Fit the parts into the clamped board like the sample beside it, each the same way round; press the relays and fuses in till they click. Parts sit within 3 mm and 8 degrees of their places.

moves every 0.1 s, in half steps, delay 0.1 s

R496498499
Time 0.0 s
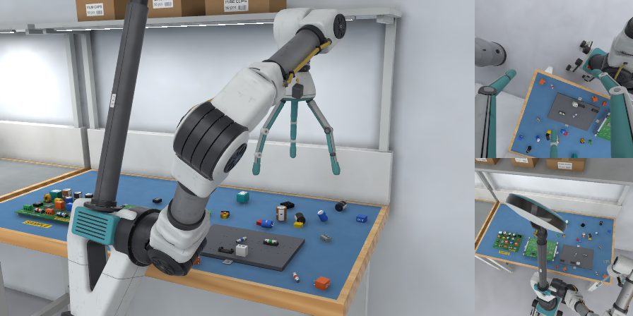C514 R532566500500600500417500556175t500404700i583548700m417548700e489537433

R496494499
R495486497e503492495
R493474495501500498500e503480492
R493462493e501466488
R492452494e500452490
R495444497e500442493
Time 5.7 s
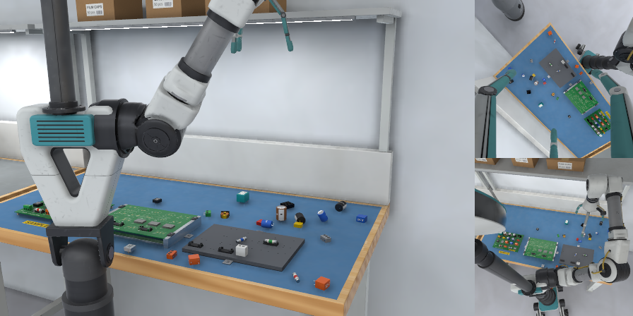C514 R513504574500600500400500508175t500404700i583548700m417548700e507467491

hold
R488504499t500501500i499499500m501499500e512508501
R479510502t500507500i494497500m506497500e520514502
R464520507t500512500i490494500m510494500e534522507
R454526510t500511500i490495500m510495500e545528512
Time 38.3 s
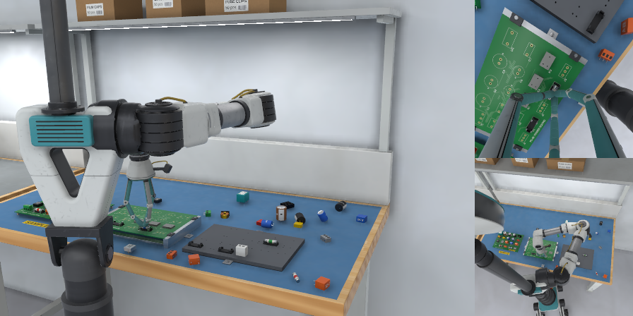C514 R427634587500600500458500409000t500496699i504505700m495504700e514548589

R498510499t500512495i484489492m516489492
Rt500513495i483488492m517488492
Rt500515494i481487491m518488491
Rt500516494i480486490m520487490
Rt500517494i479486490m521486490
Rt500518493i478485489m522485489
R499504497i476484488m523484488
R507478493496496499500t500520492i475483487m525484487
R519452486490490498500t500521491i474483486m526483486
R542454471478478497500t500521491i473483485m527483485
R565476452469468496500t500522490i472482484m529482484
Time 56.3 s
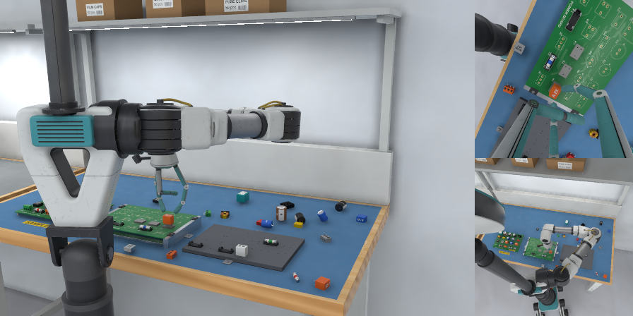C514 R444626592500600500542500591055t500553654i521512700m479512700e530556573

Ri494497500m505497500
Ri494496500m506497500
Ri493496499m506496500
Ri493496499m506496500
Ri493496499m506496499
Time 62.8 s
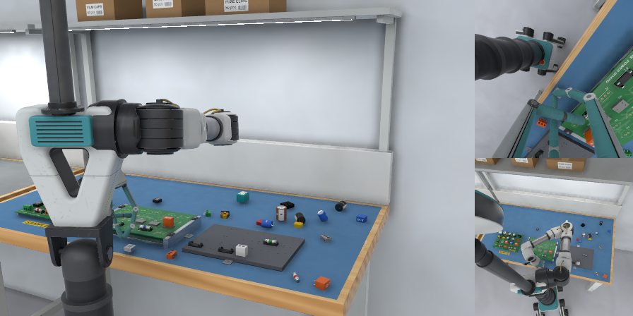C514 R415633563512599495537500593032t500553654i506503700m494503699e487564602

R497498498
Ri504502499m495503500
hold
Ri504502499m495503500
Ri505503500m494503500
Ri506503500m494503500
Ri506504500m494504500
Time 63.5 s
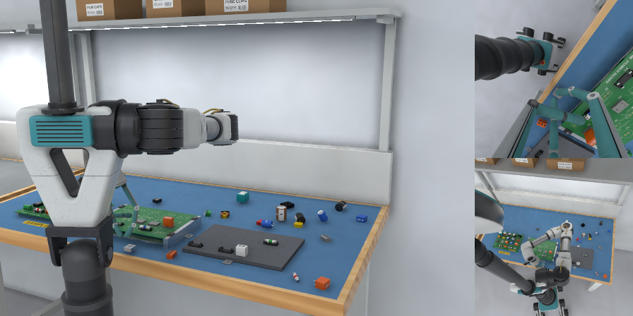C514 R415633563512599495537500593040t500553654i510506699m488507699e487564602

Ri507504500m493504500
Ri507504501m493504501
Ri506504501
hold
Ri502501500
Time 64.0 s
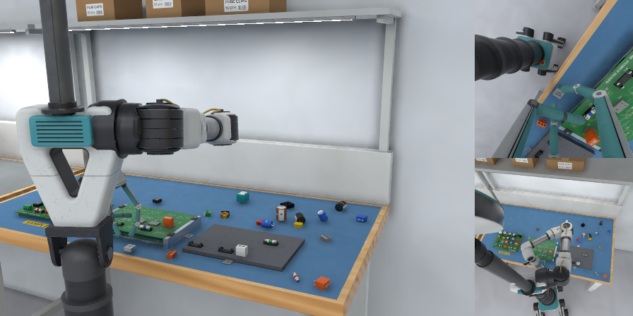C514 R415633563512599495537500593056t500553654i521512700m478513700e487564602

hold
hold
R503512499502502504500
R510524500504504508500
R517532500505506513500
R520532499507508517500
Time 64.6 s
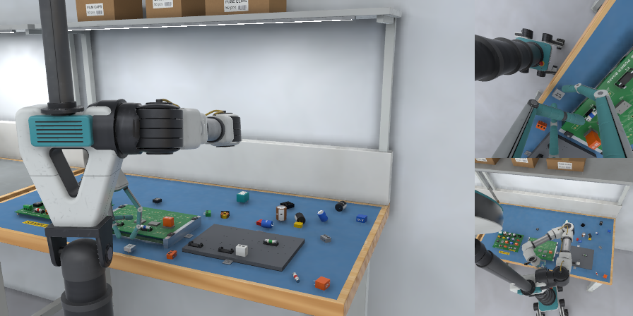C514 R416636563509600496539500592058t500553654i523513700m477513700e489565601

R517530500507508515500
R511528498505506511500
R504524501
R500518500
R498512499502500501500
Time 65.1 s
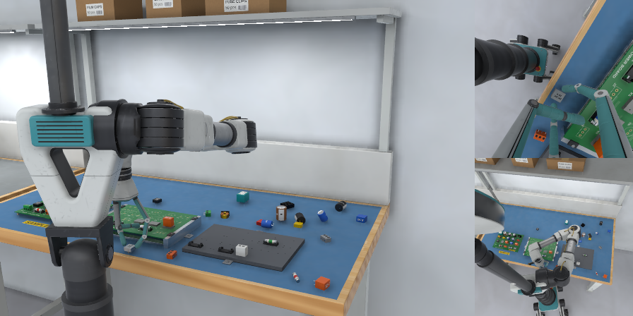C514 R419642563501600500543500591058t500553654i523513700m477513700e500569595

hold
hold
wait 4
Ri495497501m505497501
hold
Ri495497500m505497500
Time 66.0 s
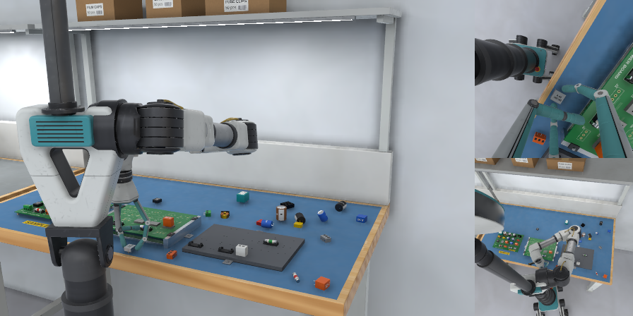C514 R419643563500600500542500591057t500553654i522513700m478513700e501570594

Ri494496499m507496499
Ri493496499m507496499
Ri494497500m507497499
Ri494499500
Rm506500499
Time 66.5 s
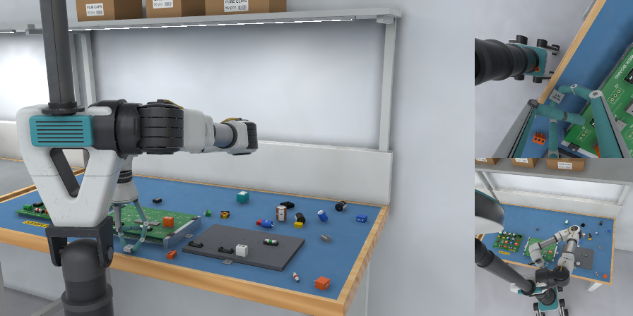C514 R419643563500600500542500591048t500553654i518508701m483508701e501570594

hold
hold
R498488499
R498478499
R497468498
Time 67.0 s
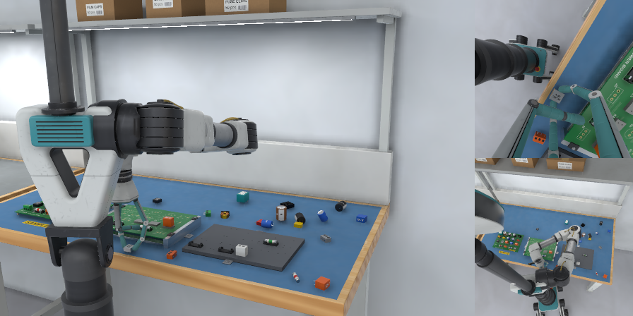C514 R419642563500600500542500591048t500553654i518508702m483508701e501569594

R497464498
R497472498
hold
hold
hold
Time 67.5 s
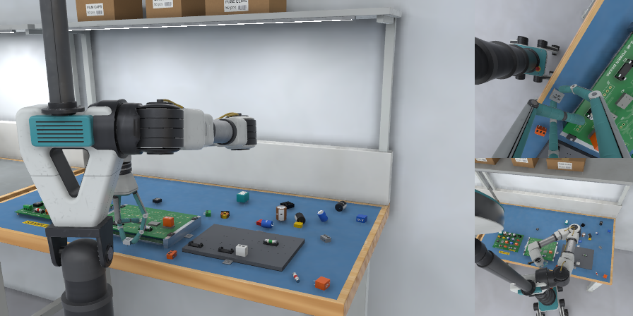C514 R419637563500600500542500591048t500553654i518508702m483509701e501566595

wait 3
R493490517500480500500
R489482536500460500500
R485476560500440500500
R483472571500428500500
R482470578500420500500
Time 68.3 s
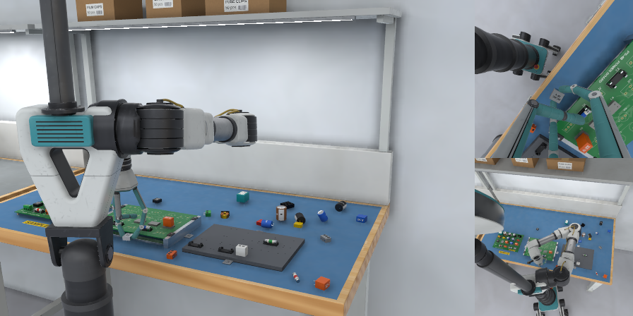C514 R417635568500600500525500597048t500553654i518508702m483509701e501563596

R481470580500418500500
R480472581500416500500
R480474581503416499500
R482480582503416499500
R481488584503416499500
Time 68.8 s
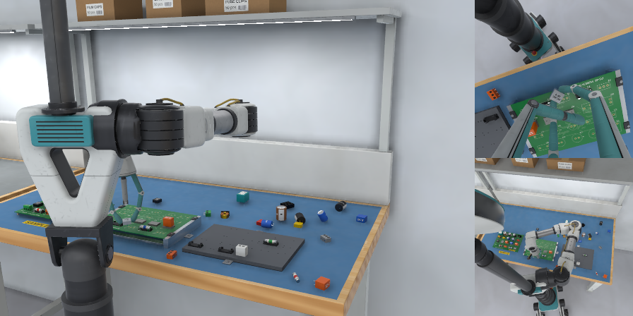C514 R414630586500600500467500594048t500553654i518508702m483509701e501556597

R481496584500418500500
R480502581500420500500
R482504575500428500500
R484506562503438499500
R488518542503456499500
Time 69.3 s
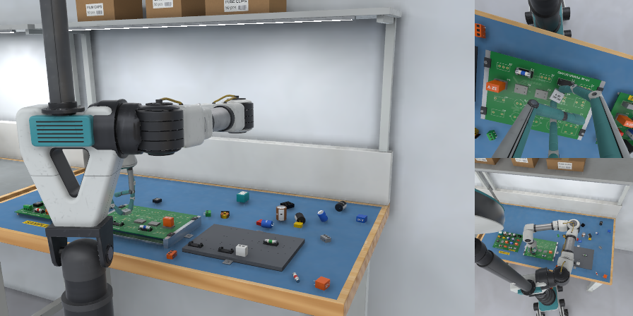C514 R410629603500600500421500561048t500553654i518508702m483509701e498553598

R493530524503474499500
R496528509
hold
hold
hold
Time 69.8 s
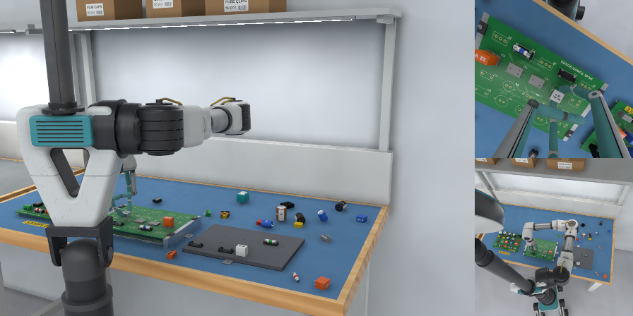C514 R409634609500600501410500543048t500553654i518508702m483509701e496555599

R498498496500500500500
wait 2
R498498499
R498500499
R497504498
R498506496498500499500
R498506496
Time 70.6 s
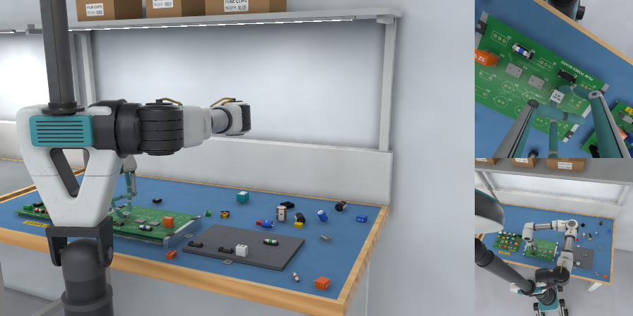C514 R409634609500600501410500543048t500553654i518508702m483509701e496555599

R498506499
R497506501
hold
R496504499
R497504498
